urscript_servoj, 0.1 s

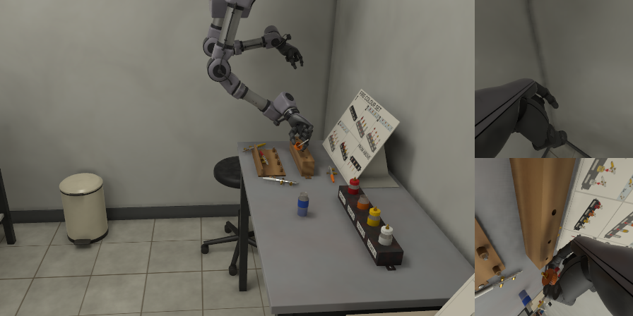R joints -23 1 80 -70 -59 11, 240 -437 111, -30 -90 -31, 89 -15 -43, 15, tips 14 24 124, 22 64 126, 5 45 63, -12 43 56, -28 40 51. L joints -23 1 124 -14 -58 63, 388 301 253, 36 -30 -88, -64 -77 0, 28, tips 15 -17 125, 23 -76 126, 5 -43 74, -11 -40 66, -27 -38 59. Torso joints 718. Base. Camera -183 -2092 826, 10 90 -42, 99 -10 1
servoj([-0.3952, 0.0206, 1.3990, -1.2284, -1.0228, 0.1920]) # right
rq_move(215) # right
set_thumb([0.014, 0.024, 0.124]) # right
set_index([0.022, 0.064, 0.126]) # right
set_middle([0.005, 0.045, 0.063]) # right
set_ring([-0.012, 0.043, 0.056]) # right
set_little([-0.028, 0.040, 0.051]) # right
servoj([-0.3990, 0.0228, 2.1645, -0.2501, -1.0200, 1.1035]) # left
rq_move(181) # left
set_thumb([0.015, -0.017, 0.125]) # left
set_index([0.023, -0.076, 0.126]) # left
set_middle([0.005, -0.043, 0.074]) # left
set_ring([-0.011, -0.040, 0.066]) # left
set_little([-0.027, -0.038, 0.059]) # left
set_torso([0.718])
set_base([0.000, 0.000, 0.0000])

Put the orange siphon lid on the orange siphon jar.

servoj([-0.3983, 0.0264, 1.3818, -1.2770, -1.0018, 0.0717]) # right
rq_move(254) # right
set_thumb([0.017, 0.042, 0.120]) # right
set_index([0.021, 0.047, 0.119]) # right
set_ring([-0.012, 0.044, 0.056]) # right
set_little([-0.028, 0.041, 0.051]) # right
set_middle([0.005, -0.043, 0.073]) # left
set_ring([-0.011, -0.041, 0.066]) # left
set_base([0.000, 0.000, 0.0001])
